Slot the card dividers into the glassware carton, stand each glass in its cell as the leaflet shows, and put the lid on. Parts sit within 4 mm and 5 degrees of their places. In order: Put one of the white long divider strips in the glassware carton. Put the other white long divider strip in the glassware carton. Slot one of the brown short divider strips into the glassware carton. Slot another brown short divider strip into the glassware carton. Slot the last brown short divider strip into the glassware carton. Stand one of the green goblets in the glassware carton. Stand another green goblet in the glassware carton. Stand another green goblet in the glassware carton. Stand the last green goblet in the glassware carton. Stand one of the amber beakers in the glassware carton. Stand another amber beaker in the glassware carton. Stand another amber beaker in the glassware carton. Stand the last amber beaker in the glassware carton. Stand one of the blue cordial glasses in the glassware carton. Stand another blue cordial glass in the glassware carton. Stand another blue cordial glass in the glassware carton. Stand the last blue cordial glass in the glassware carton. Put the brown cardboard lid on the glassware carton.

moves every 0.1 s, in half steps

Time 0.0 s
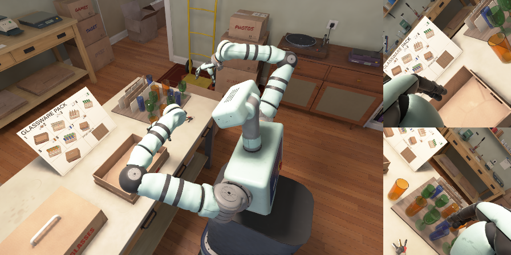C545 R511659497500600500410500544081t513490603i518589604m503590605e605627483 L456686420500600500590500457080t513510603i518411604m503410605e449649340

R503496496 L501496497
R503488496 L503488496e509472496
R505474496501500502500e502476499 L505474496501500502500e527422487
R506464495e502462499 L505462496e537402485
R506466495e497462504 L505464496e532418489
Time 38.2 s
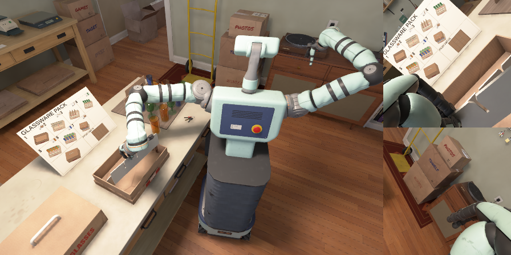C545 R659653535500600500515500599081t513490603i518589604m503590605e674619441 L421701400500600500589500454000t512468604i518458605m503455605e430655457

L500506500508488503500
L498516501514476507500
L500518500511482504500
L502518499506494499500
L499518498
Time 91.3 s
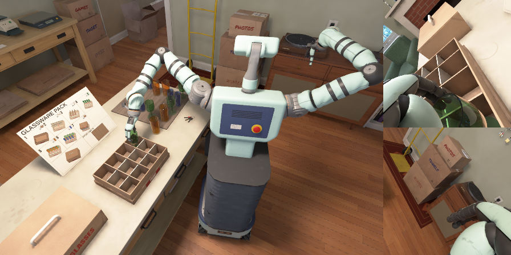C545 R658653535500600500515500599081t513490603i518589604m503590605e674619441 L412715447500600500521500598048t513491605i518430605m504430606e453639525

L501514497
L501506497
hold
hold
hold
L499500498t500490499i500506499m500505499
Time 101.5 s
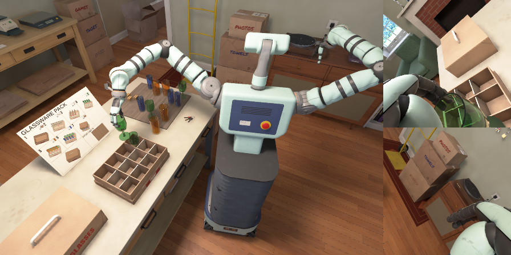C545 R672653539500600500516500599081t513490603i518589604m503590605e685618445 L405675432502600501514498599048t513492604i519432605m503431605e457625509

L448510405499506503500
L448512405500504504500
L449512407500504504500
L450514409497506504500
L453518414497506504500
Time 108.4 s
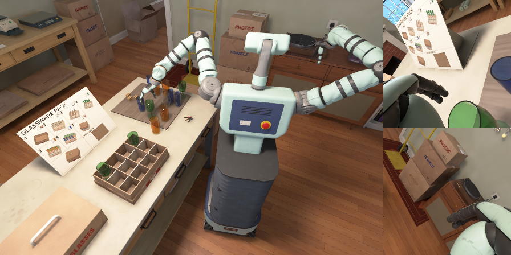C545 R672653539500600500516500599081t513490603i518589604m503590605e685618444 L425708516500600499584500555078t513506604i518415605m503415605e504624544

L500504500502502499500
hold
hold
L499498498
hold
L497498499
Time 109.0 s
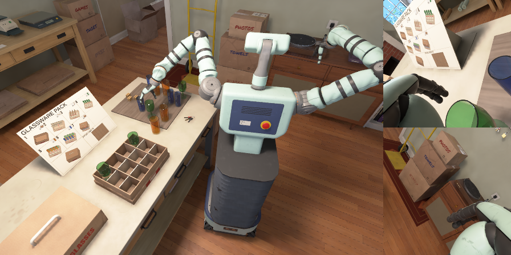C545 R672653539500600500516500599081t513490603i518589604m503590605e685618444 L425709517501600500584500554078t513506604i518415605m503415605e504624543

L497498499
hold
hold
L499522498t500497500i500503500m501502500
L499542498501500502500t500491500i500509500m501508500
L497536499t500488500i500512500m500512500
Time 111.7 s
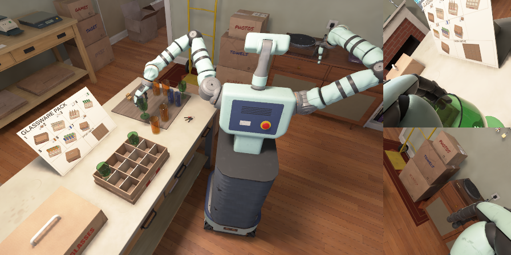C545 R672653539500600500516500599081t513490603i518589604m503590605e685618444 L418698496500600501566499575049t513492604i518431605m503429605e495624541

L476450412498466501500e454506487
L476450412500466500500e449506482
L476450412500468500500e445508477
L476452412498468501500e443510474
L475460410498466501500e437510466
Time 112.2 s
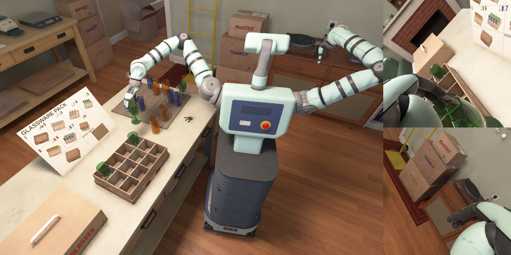C545 R672653539500600500516500599081t513490603i518589604m503590605e685618444 L411685472500600501539499592049t513492604i518431605m503429605e480624534

L472470405498466501500e431514457
L472482403498468501500e427518448
L472492403498468501500e429522443
L473496402498468501500
L473498402501468502500
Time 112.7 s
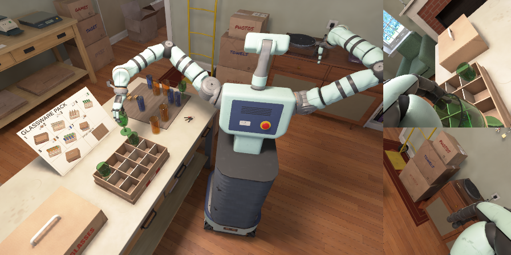C545 R671653539500600500516500599081t513490603i518589604m503590605e685618445 L404681445501600500508500600049t513492604i518431605m503429605e460630519

L473498402501468502500
L473498400498468501500
L474500404498468501500
L475504410499470503500
L481510432499478503500
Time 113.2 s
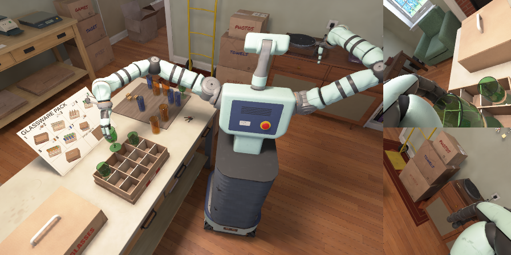C545 R671653539500600500516500599081t513490603i518589604m503590605e685618445 L396682419501600500477500597049t513492604i518431605m503430605e445639493

L490514456499486503500
L497508479501492502500
hold
hold
hold
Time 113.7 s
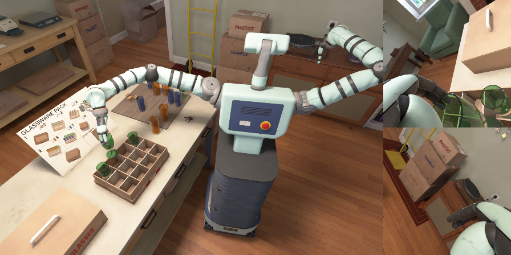C545 R671653539500600500516500599081t513490603i518589604m503590605e685618445 L394684413500600500470500595049t513492604i518431605m503430605e442643486

L501510497499502498500
L499528498
L500550500499500498500
L502568499
L501580497t502479497m500508499
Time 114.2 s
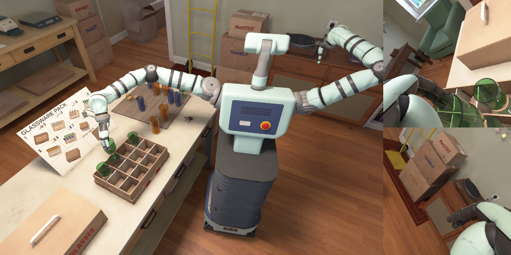C545 R671653539500600500516500599081t513490603i518589604m503590605e685618445 L394695414502600499470501595049t513492604i518431605m503430605e442644486

L501582497
L502574499
L504564498
L504546498
L501526497
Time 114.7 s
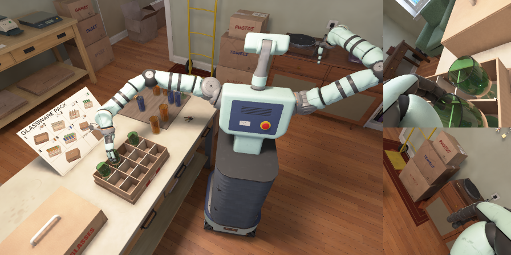C545 R671653539500600500516500599081t513490603i518589604m503590605e685618445 L394715414502600499470501595049t514492604i518431605m503430605e441648482

L501512497
L502504499
hold
hold
L501498497
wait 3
Lt500490500i500507500m501504500
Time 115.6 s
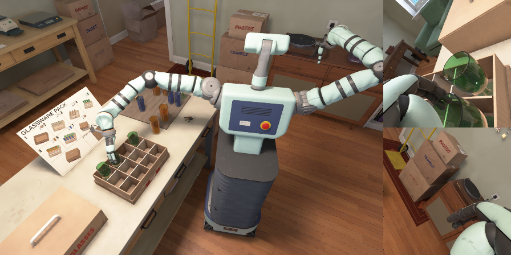C545 R671653539500600500516500599081t513490603i518589604m503590605e685618445 L394718414502600499470501595049t514492604i518431605m503430605e441649482

L501500497t499500500i500501500m500501500
Lt500501500i500499500m500499500
Lt500501500i500498500m500498500
L502498499t500501500i500498500m500497500
L502492499t500502500i500497500m500497500
L499478498t500508500i500492500m500492500
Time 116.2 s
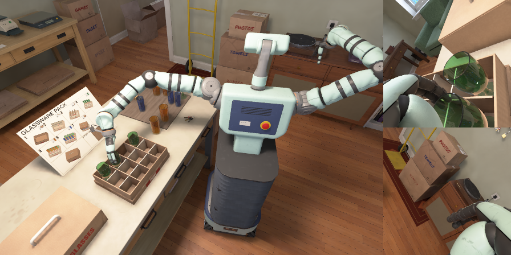C545 R671653539500600500516500599081t513490603i518589604m503590605e685618445 L394717414502600499470501595056t513495605i518427605m503426605e441649482

L502460499t500512500i500487500m500488500
L510440511500502500500
L516430525500504500500
L528440551500506500500
L540454574500508500500
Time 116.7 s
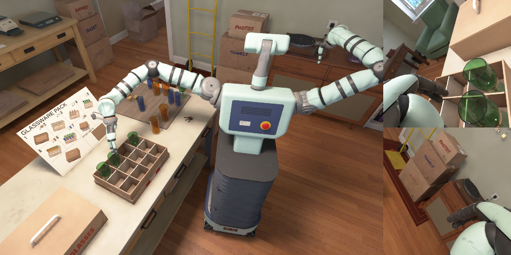C545 R671653539500600500516500599081t513490603i518589604m503590605e685618445 L398703420501600499473501596079t513507604i518415605m503415606e444641493

L546464587502508499500t499500500
L549470590501508497500e550446578
L549474590501508497500e557450575
L548474588501508497500
L549478590501508497500e564480578
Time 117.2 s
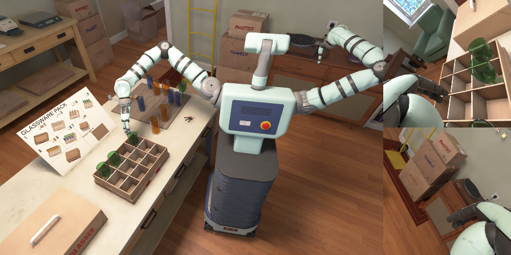C545 R672653539500600500516500599081t513490603i518589604m503590605e685618445 L412695447500600499482501598079t512507604i518415605m503415606e459627515

L548480592502508499500
L548482592502508499500
L547484590501508497500e578484558
L547486590501506497500e581486550
L549488590501506497500e584490547
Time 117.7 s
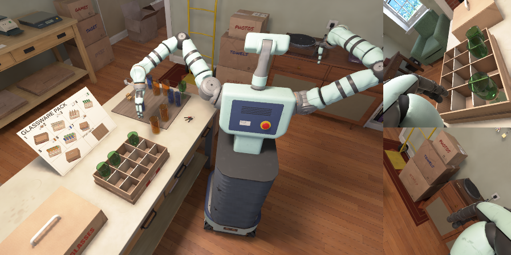C545 R672653539500600500516500599081t513490603i518589604m503590605e685618445 L425691473500600499490501599079t512507604i518415605m503415606e480623533

L550490591501508497500e586494541
L548492592502508499500e587496534
L547496590502508499500e586498528
L548496592501508497500e581502521
L548498592501508497500e578504516
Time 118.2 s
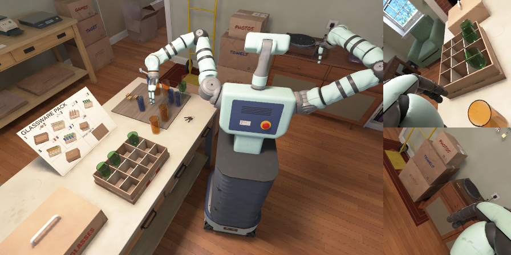C545 R672653539500600500516500599081t513490603i518589604m503590605e685618444 L438690499500600499498501600079t512507604i518415605m503415606e504623543

L546500593502508499500e576506511
L546502593504508498500e570508507
L548506592503508496500e563508503
L547508590501508497500e555508500
L545508591502508499500e551510500
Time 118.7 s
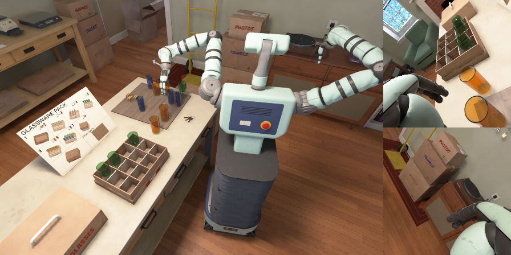C545 R672653539500600500516500599081t513490603i518589604m503590605e685618444 L450692522500600499505501600079t512507604i518415605m503415606e523626545

L545510591502508499500e542512500
L545514591502510499500e538514500
L546516593502510499500e529516502
L546516593504508498500
L545520591504508498500e521538512
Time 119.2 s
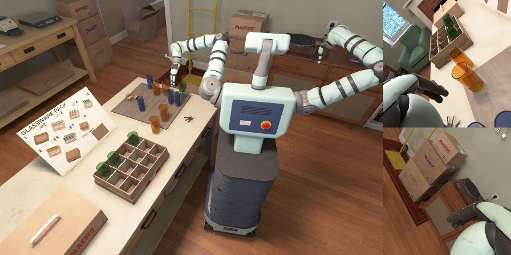C545 R672653539500600500516500599081t513490603i518589604m503590605e685618444 L464696548499600499513501599079t512507604i518415605m503415606e533630545

Re500502504 L545524590502508499500e526558517
L543530586502508499500e520566519
L539536577501508497500e510556515
L526540550501506497500
L512536525504504498500
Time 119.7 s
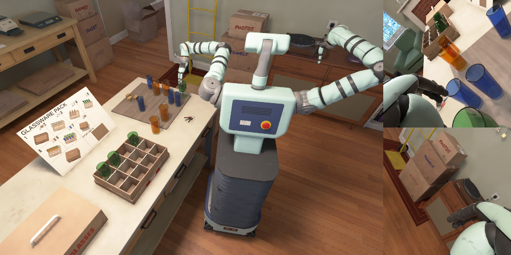C545 R672653539500600500516500599081t513490603i518589604m503590605e685618444 L475706569500600499520501598079t512507604i518415605m503415605e538645549

L503520507
L500504500502502499500
hold
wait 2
L497498499
L497498499
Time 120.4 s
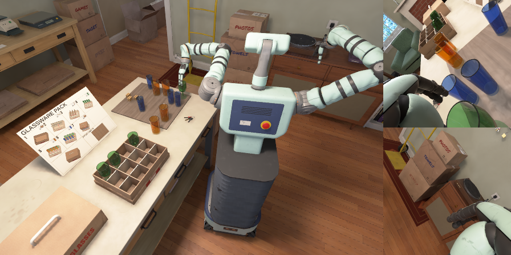C545 R672653539500600500516500599081t513490603i518589604m503590605e685618444 L475708570500600500522500598079t512507604i518415605m503415605e538646549

L497498499
hold
hold
L497522499t500497500i500504500m501502500
L497544499t500492500i500509500m501508500
L499536498t500488500i500512500m500511500
